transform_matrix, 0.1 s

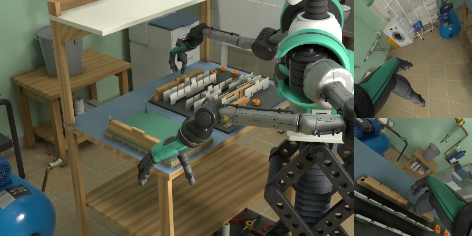R 550 -618 896, 1 0 -100, 86 -51 1, 26, tips 15 27 125, 24 67 126, 6 68 126, -10 40 66, -21 39 60. L 336 449 1069, 0 0 -100, -100 0 0, 96, tips 15 12 123, 21 -106 124, 4 -106 125, -13 -107 122, -28 -104 102. Base. Camera 46 1548 1833, 21 -86 -47, -98 -22 -3
right matrix: 0.511 0.859 0.008 0.550 0.859 -0.511 -0.002 -0.618 0.002 0.008 -1.000 0.896; gripper: 0.026; thumb: 0.015 0.027 0.125; index: 0.024 0.067 0.126; middle: 0.006 0.068 0.126; ring: -0.010 0.040 0.066; little: -0.021 0.039 0.060
left matrix: 0.000 -1.000 0.003 0.336 -1.000 0.000 -0.001 0.449 0.001 -0.003 -1.000 1.069; gripper: 0.096; thumb: 0.015 0.012 0.123; index: 0.021 -0.106 0.124; middle: 0.004 -0.106 0.125; ring: -0.013 -0.107 0.122; little: -0.028 -0.104 0.102
base: 0.000 0.000 0.000

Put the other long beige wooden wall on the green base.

right matrix: 0.512 0.859 0.009 0.548 0.859 -0.512 -0.002 -0.617 0.002 0.009 -1.000 0.890
